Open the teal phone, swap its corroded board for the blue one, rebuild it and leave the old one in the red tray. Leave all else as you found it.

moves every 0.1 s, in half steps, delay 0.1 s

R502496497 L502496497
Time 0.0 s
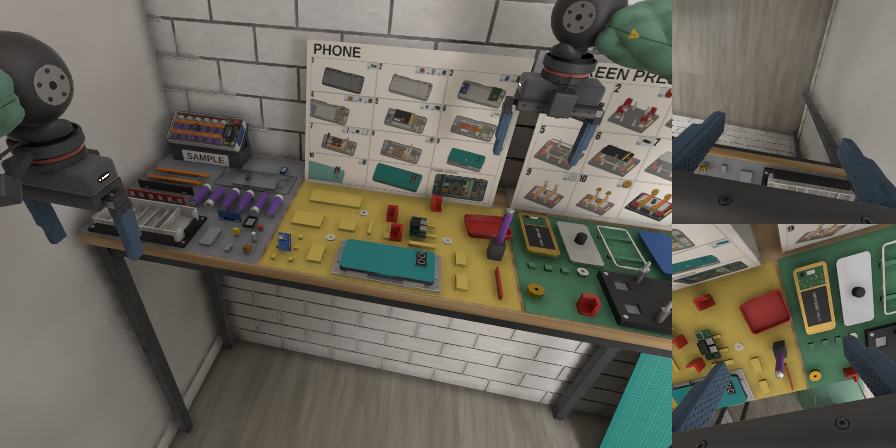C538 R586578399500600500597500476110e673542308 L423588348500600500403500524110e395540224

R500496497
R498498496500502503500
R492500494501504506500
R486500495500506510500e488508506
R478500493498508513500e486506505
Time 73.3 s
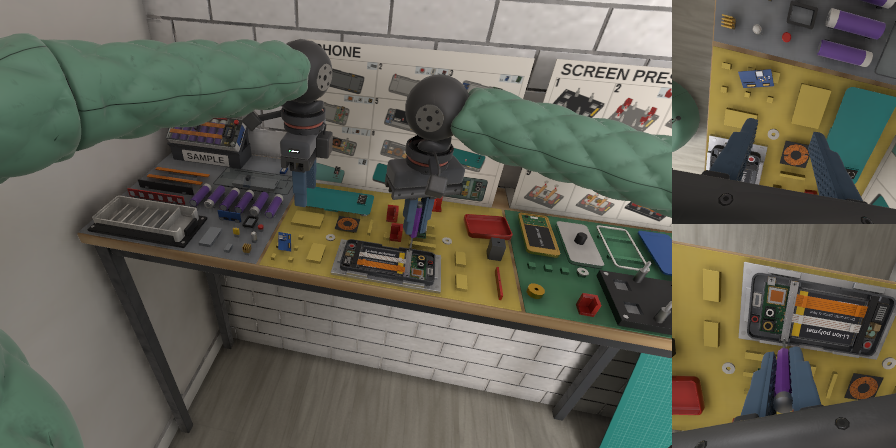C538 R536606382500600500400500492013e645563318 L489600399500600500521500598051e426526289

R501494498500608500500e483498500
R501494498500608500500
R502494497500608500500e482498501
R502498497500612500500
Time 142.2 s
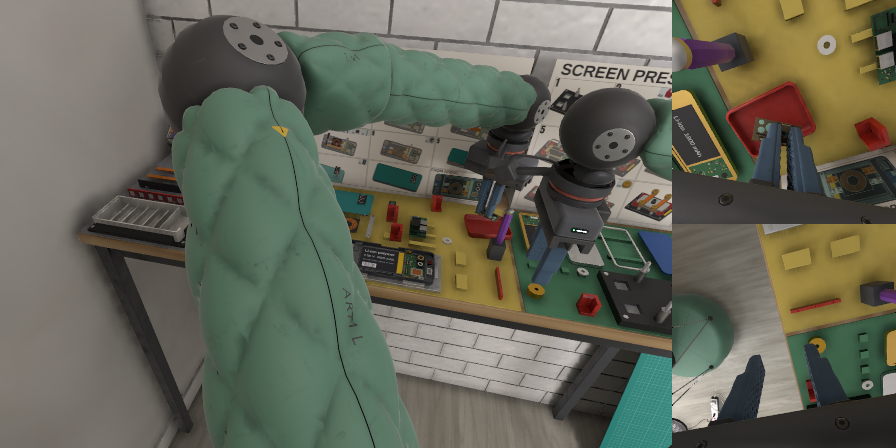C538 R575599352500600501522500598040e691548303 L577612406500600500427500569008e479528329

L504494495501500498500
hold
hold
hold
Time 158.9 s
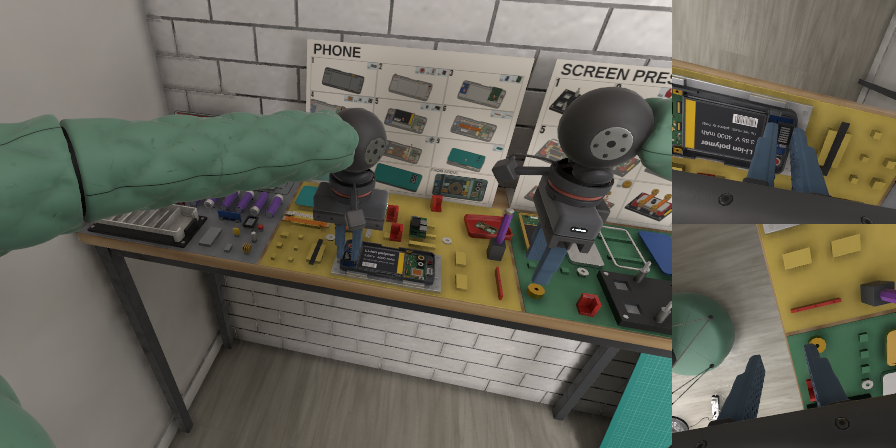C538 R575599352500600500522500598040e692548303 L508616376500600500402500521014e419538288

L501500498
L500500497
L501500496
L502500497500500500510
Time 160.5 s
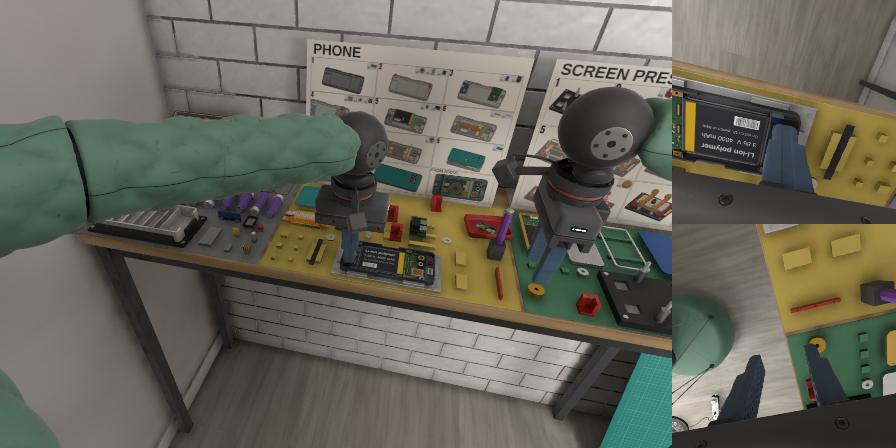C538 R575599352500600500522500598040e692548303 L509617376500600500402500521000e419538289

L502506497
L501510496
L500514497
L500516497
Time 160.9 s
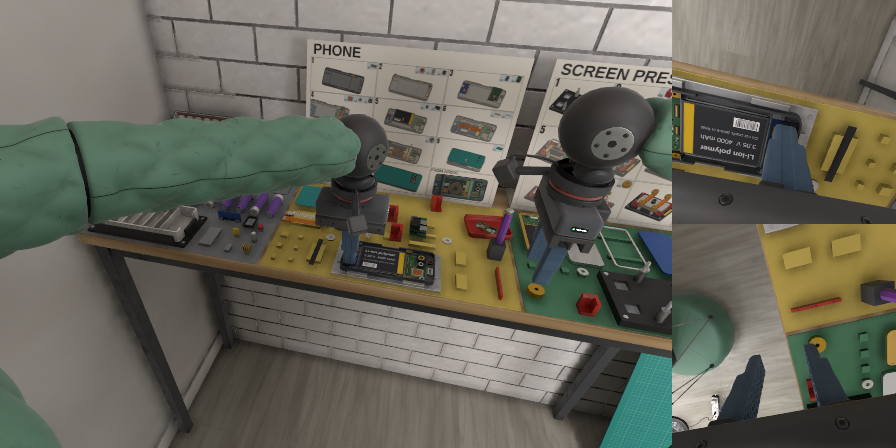C538 R575599352500600500522500598040e692548303 L509618376500600500402500521000e420538289

hold
hold
L501502496
L500490497
L498474503
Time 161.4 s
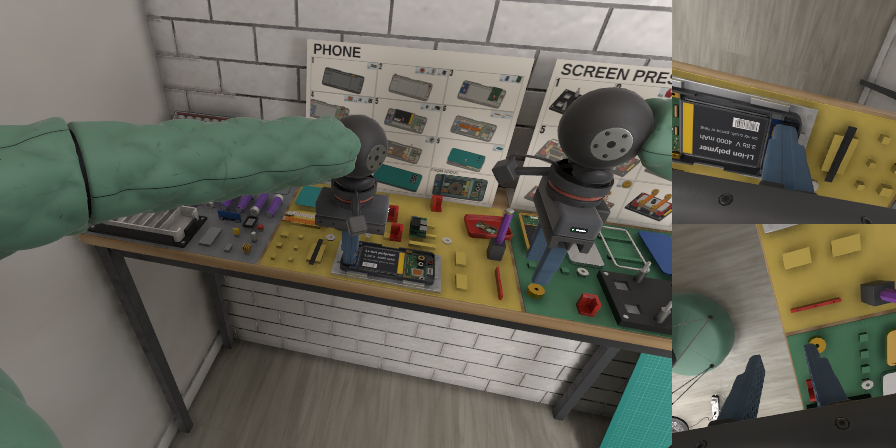C538 R575599353500600500522500598040e692549303 L509618376500600500402500521000e420538289

L492460514500500500540
L476462542502500501540e514498518
L460476570502500501540
L450490585500502500540
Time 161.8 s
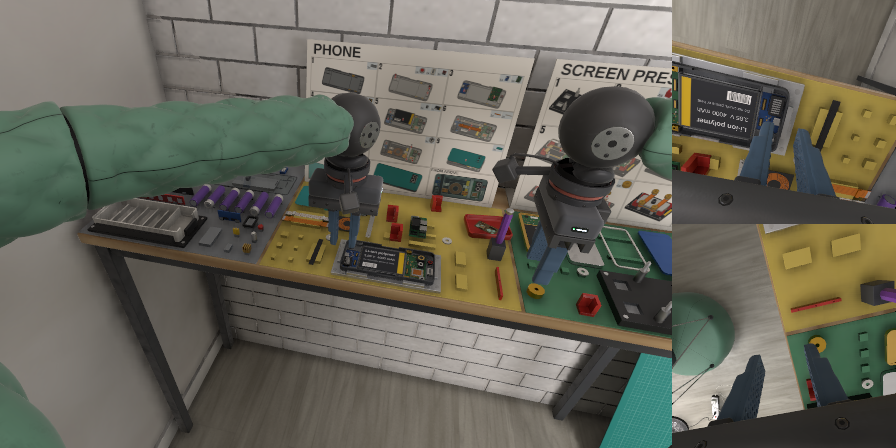C538 R576599352500600500522500598040e692548303 L505612383500600500402500521032e420537289

L447496590500502500534
L446496587
L451496581
L463502562
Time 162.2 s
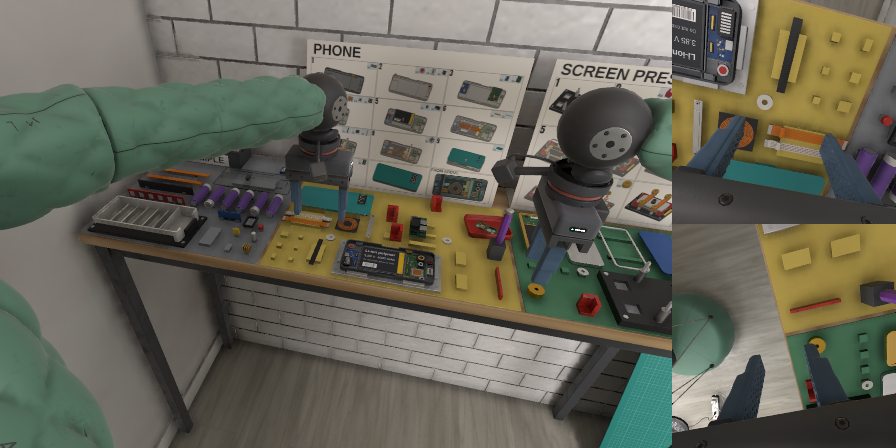C538 R575599353500600500522500598040e692548303 L493612402500600499402501522074e425537295

L478510539
L490508517
hold
hold
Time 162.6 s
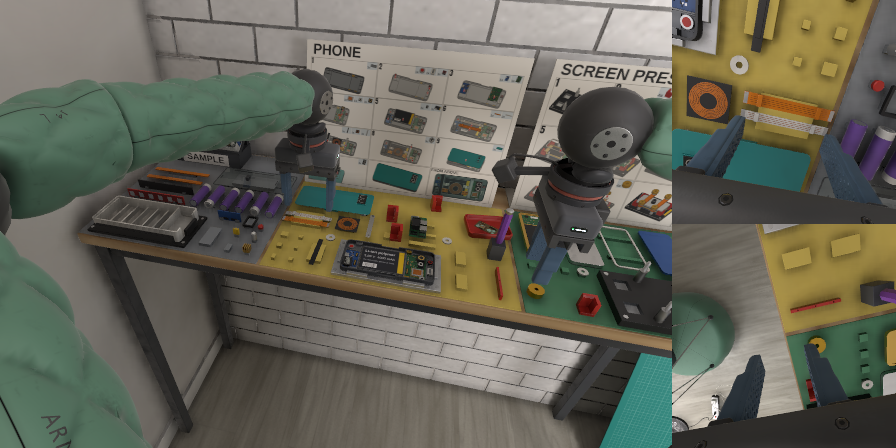C538 R575599352500600500522500598040e692548303 L489614410500600500402500522074e429537299

hold
L501508496
L500518497
L500522497
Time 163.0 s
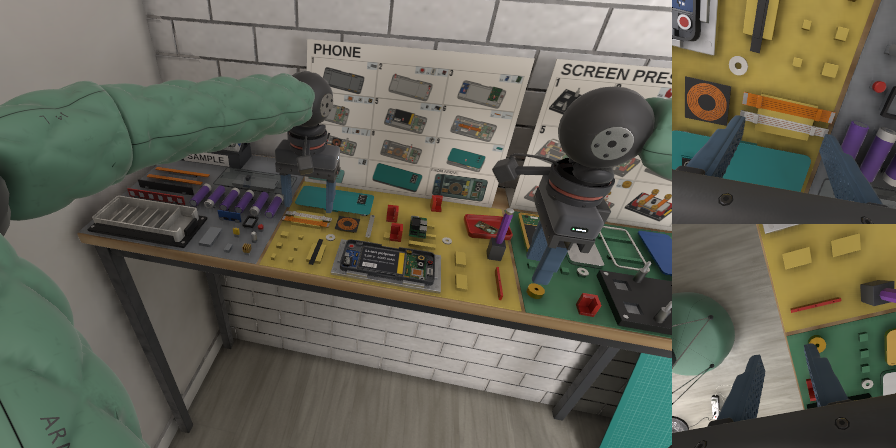C538 R575599352500600500522500598040e692548303 L489615410500600500402500522074e429537299

L501520496500502500500
L501512496
L501504498
hold
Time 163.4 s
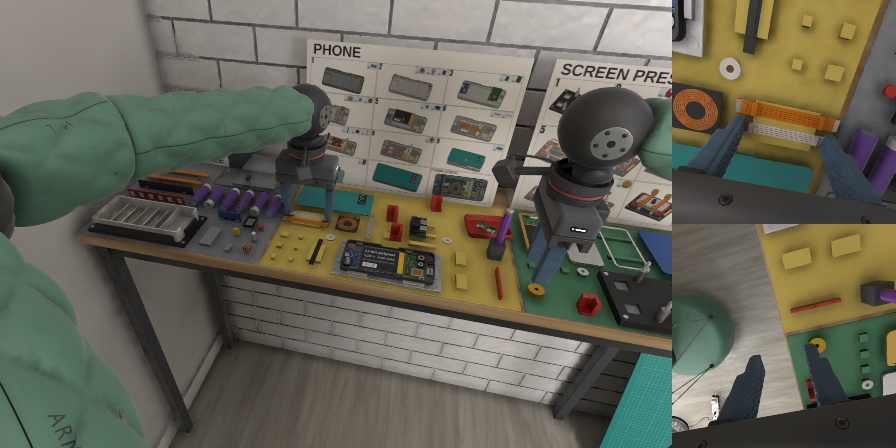C538 R575599352500600500522500598040e692548303 L489619410500600500403500523074e428539300

hold
L502496497500500500480
hold
hold
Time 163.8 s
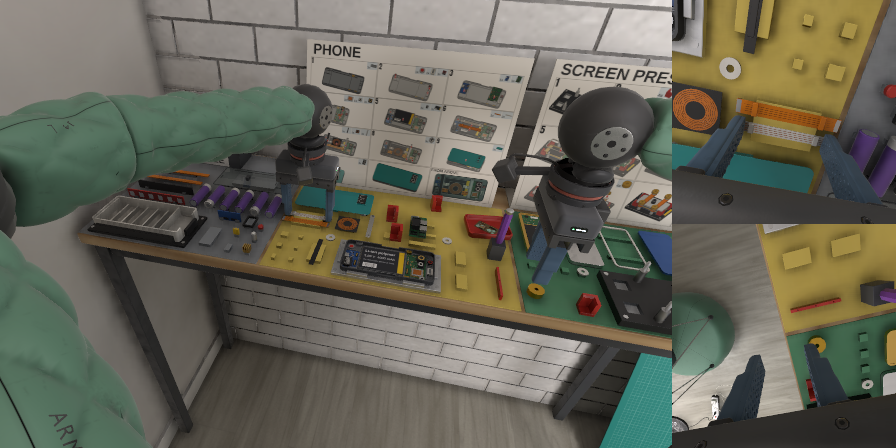C538 R575599352500600500522500598040e692548303 L489619410500600500403500523067e429539300

hold
L502494497
L505480494
L511464488
L533458470e506492502
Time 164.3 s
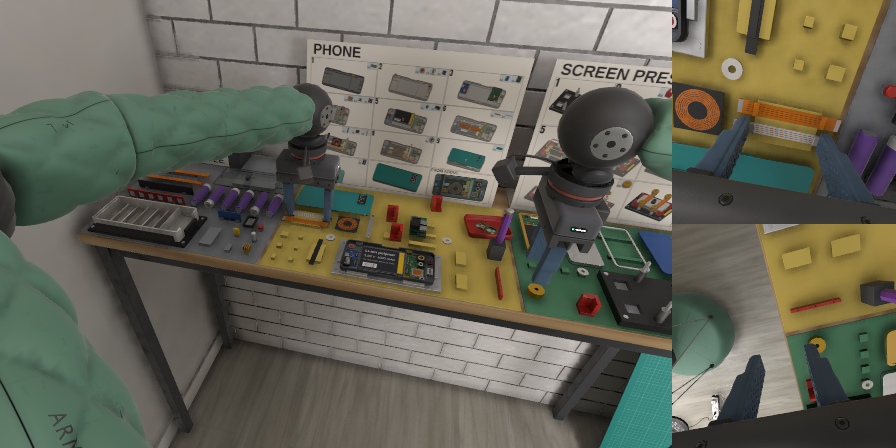C538 R575599353500600500522500598040e692548303 L490617409500600500403500523066e428538299

L557462448500498500500e503492500
L570476435
L577490428
L580496428
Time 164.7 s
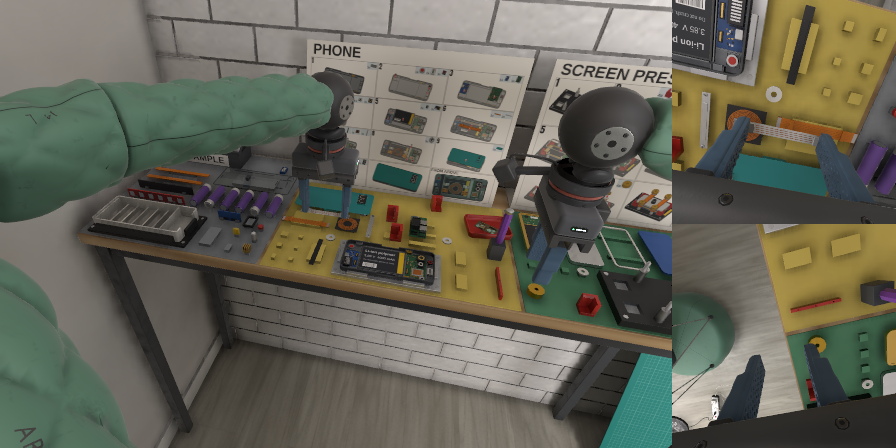C538 R575599352500600500522500598040e692548303 L499612400500600500402500522066e427535297

L580498428
L576498430
L572502434500498500500e519492515
L553512453
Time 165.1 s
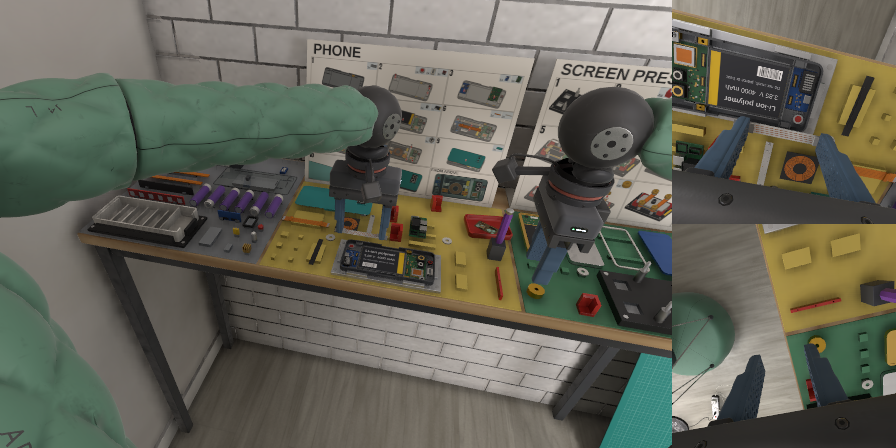C538 R575599352500600500522500598040e692548303 L518612383500600500402500522066e429531296

L531520473
L512514487
hold
hold
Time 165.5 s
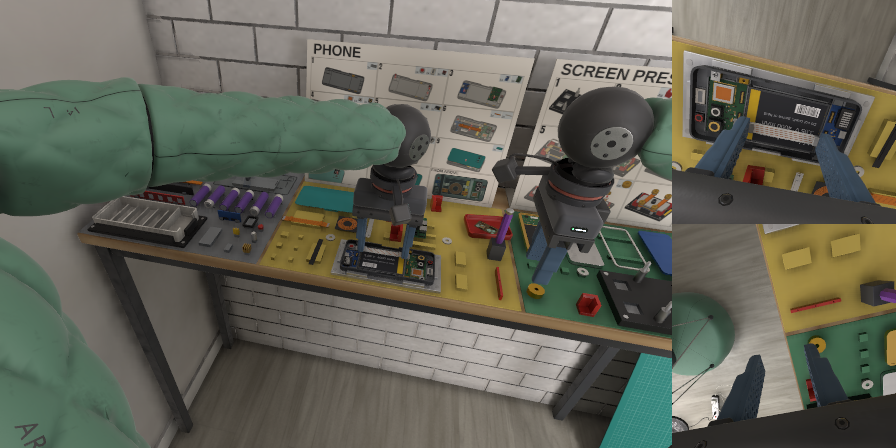C538 R575599353500600500522500598040e692548303 L523615378500600500402500521066e430531297

hold
L502500497
L502504497
L501508498
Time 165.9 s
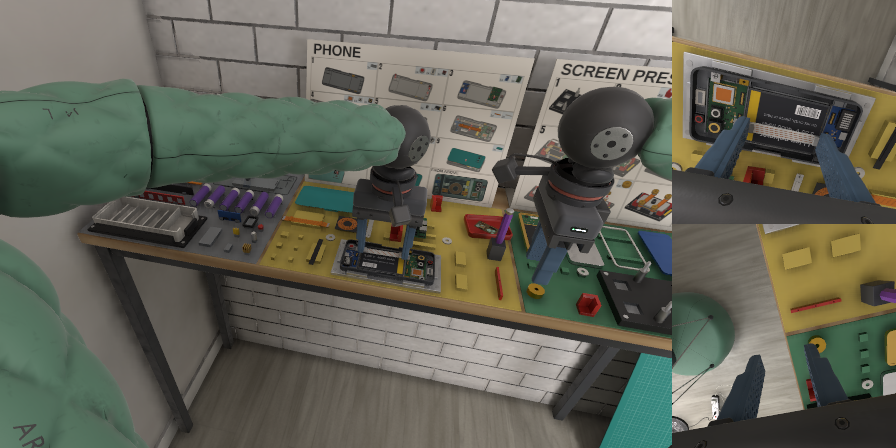C538 R575599352500600500522500598040e692548303 L523615378500600500402500521066e430531297

L501506498
L501504498
L502502497
L502504497
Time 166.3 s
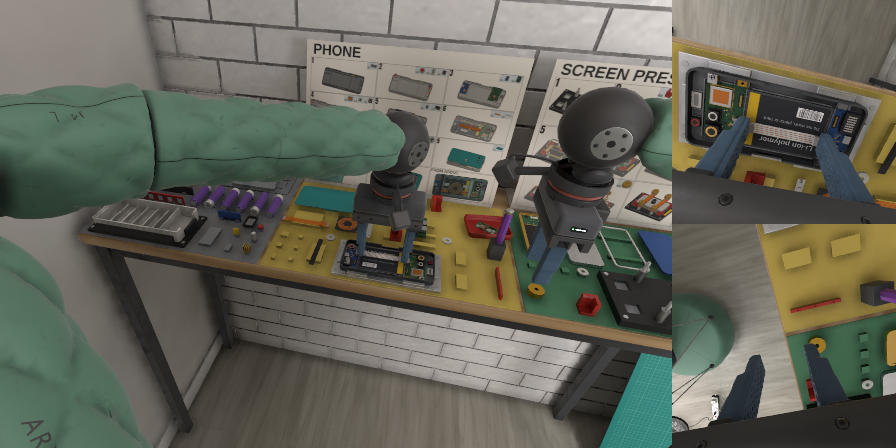C538 R575599352500600500522500598040e692548303 L524618378500600500402500521066e430531297

L500506497
L500508497
L500510497
hold
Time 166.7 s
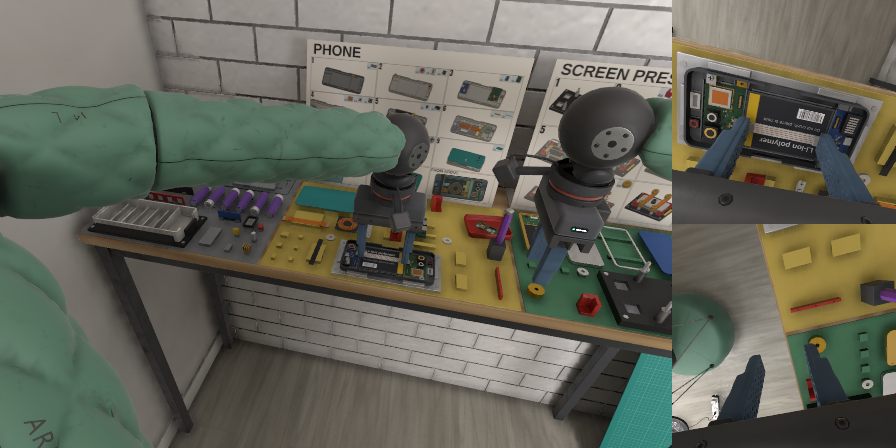C538 R576599352500600500522500598040e692548303 L524618378500600500402500521066e431531298

hold
L501504498
L500498497500500500510
L500498497500500500508
hold
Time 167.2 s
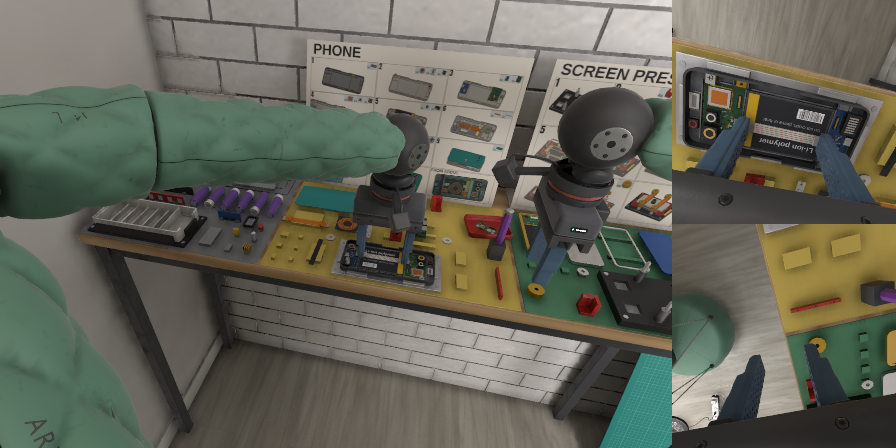C538 R575599352500600500522500598040e692548303 L524618378500600500402500521066e431531298

L502496497
L501494498
L497482500
L489468504
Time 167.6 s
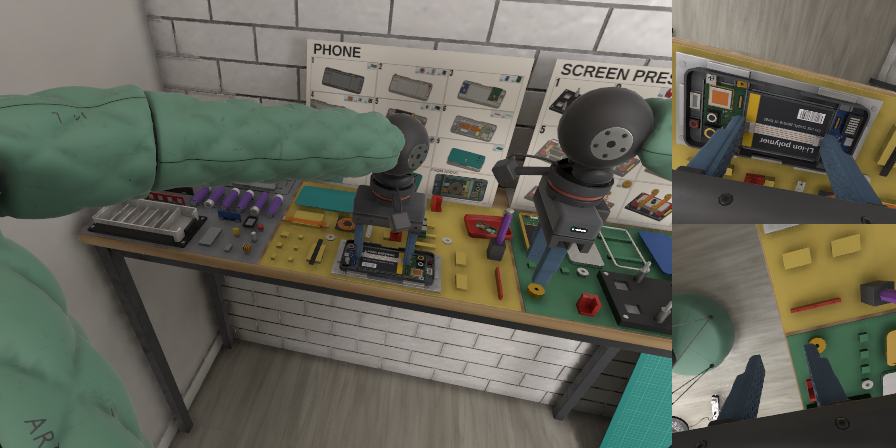C538 R575599352500600500522500598040e692548303 L523618378500600500402500521074e431531298

L469464521
L445468539
L430482550e491522506
L426492554e491526508
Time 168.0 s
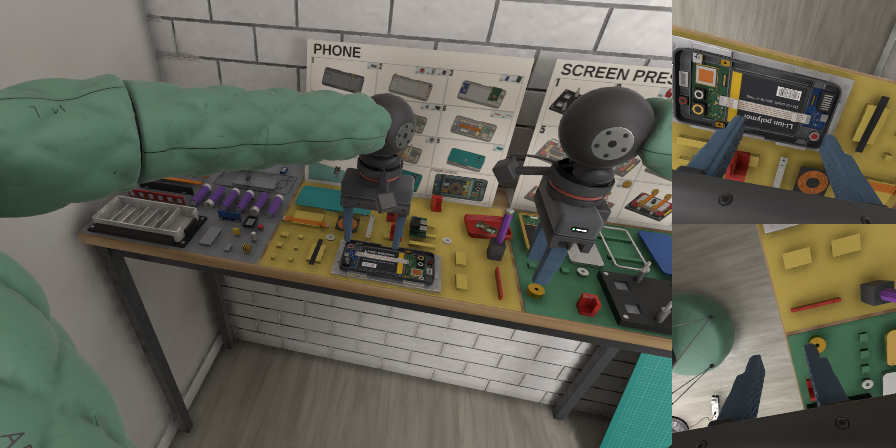C538 R575599352500600500522500598040e692548303 L517612383500600500402500521074e428531295

L421498558
L422496556
L426494552
L431496548
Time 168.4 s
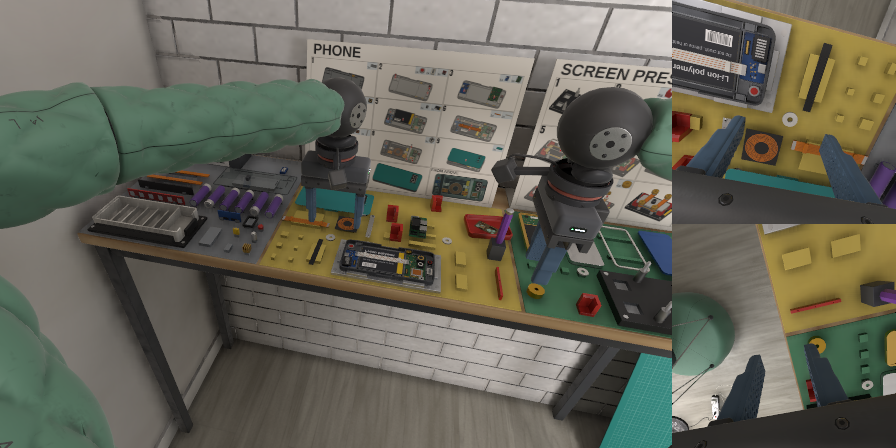C538 R575599353500600500522500598040e692548303 L500612396500600500402500521074e425536295

L451504535
L469512521
L486508509502502501500
hold
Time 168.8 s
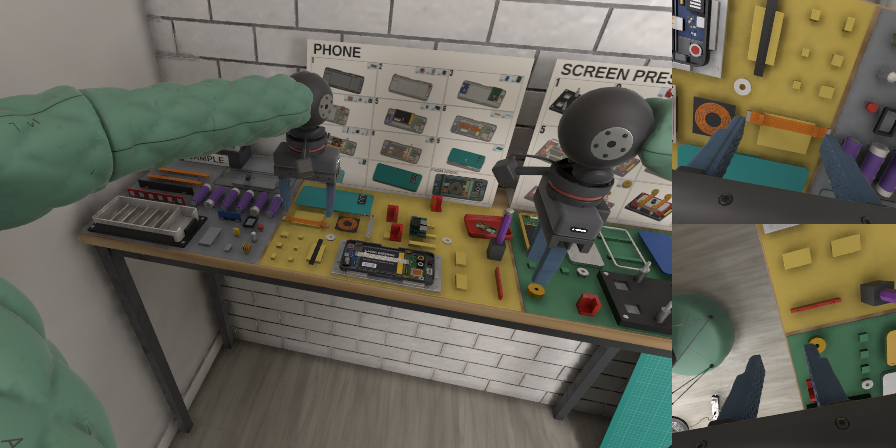C538 R575599352500600500522500598040e692548303 L488614405500600500402500521074e425538296

hold
hold
L501506498
L501518498
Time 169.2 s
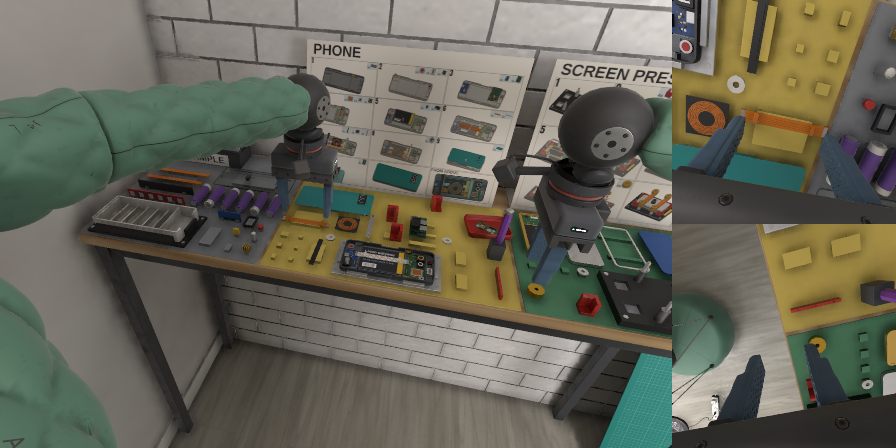C538 R575599352500600500522500598040e692548303 L488614405500600500402500522074e425538296

L501522498
L500520497
L501512496
L501504496
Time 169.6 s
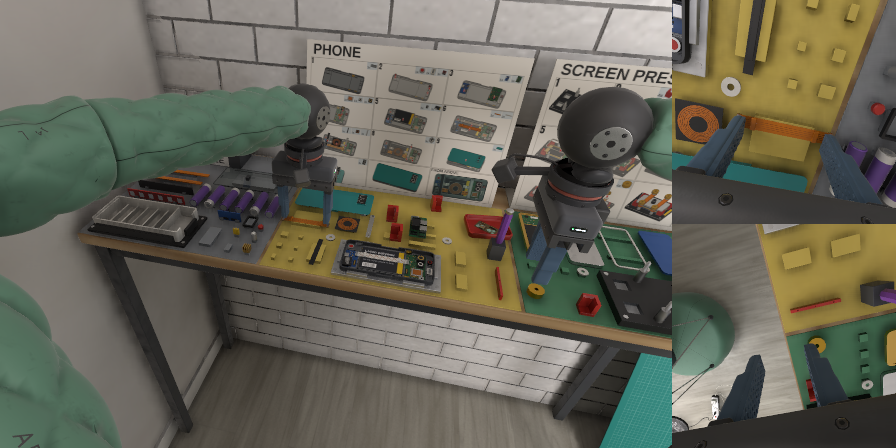C538 R575599353500600500522500598040e692548303 L488618405500600500402500522074e425539296

L501498498
L501498498500500500480
hold
hold
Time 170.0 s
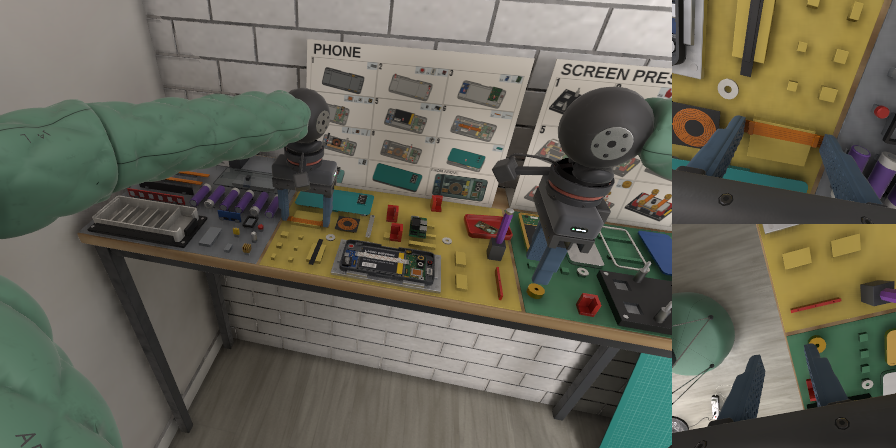C538 R575599352500600500522500598040e692548303 L488620405500600500402500522074e425540297

hold
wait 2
L502494497
L505478494
L512462487e507500508
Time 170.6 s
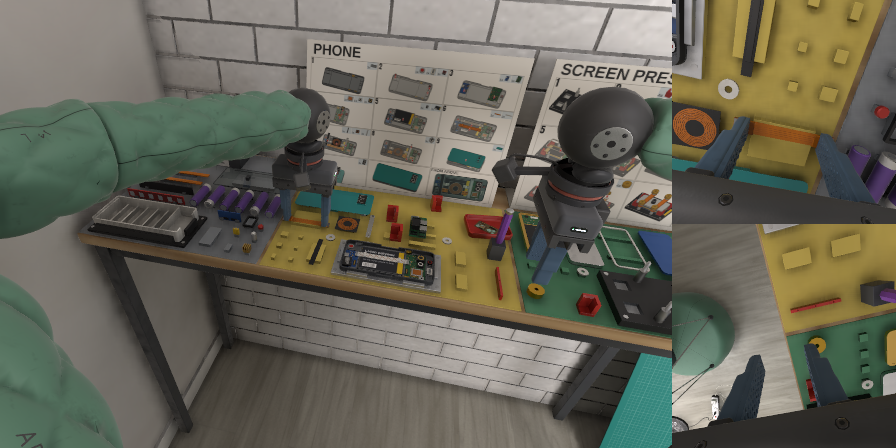C538 R575599352500600500522500598040e692548303 L488619405500600500402500522066e425539297

L534458468
L554464448
L572476434
L578490426
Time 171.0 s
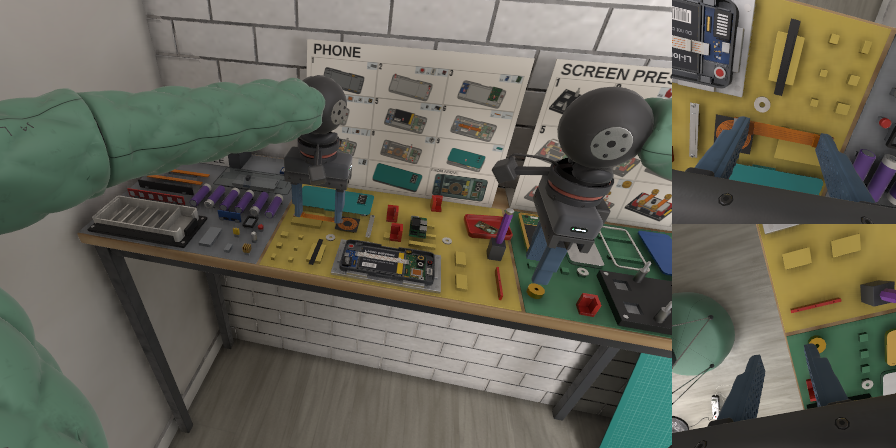C538 R575599352500600500522500598040e692548303 L496612397500600501402500522066e424537294

L581496426498498499500
L580496428
L577498428e516490512
L571500433e516492515
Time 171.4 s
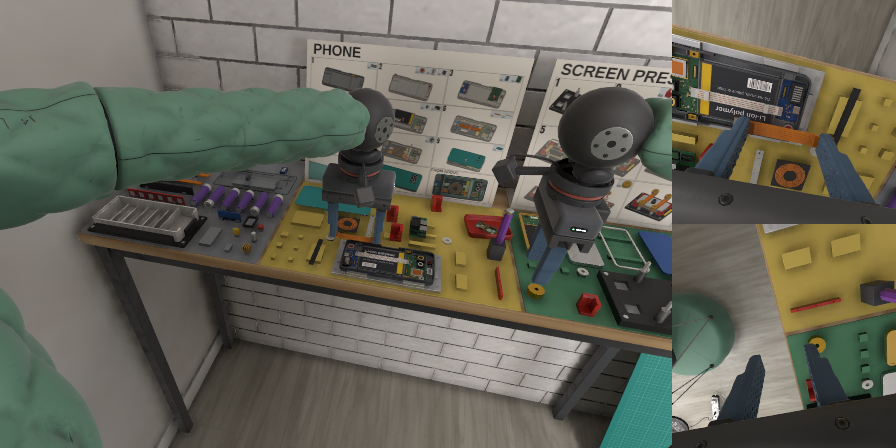C538 R575599352500600500522500598040e692548303 L513612382500600500402500521066e425533293

L553512450e517496518
L531520473e515502519
L512516487
L504504495
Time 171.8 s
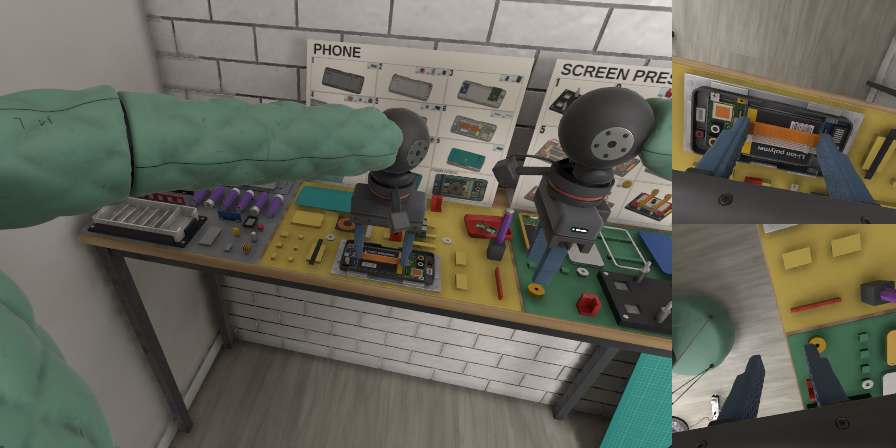C538 R575599352500600500522500598040e692548303 L522615373500600500402500521066e427532294

hold
hold
L501498498
L500502497
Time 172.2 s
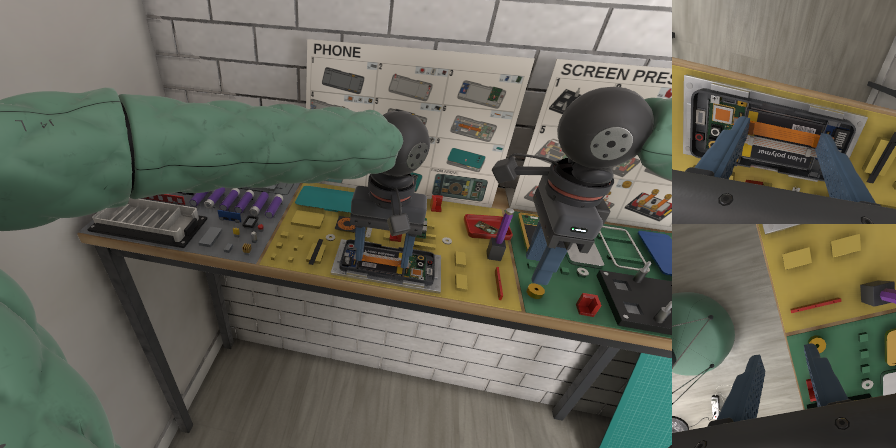C538 R575599352500600500522500598040e692548303 L522615373500600500402500521066e427532294

L500506497
L500508497
L501506498
L502504497
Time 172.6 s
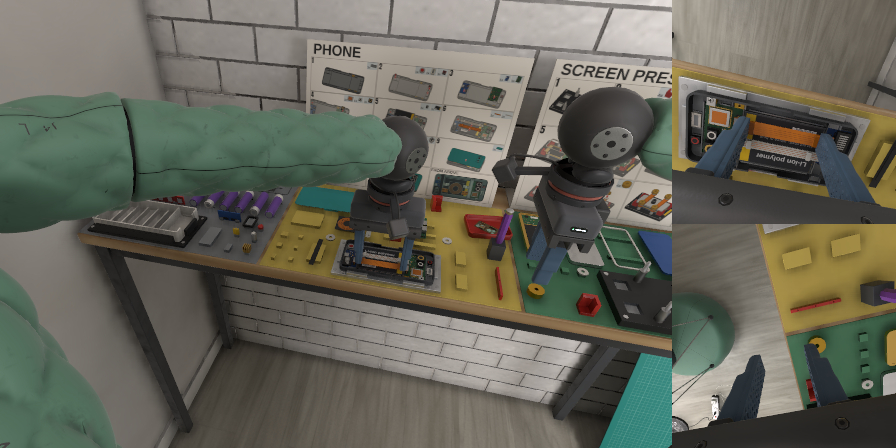C538 R575599352500600500522500598040e692548303 L522618373500600500402500521066e427533294

L502502497
L501504498
L501506498
L500510497
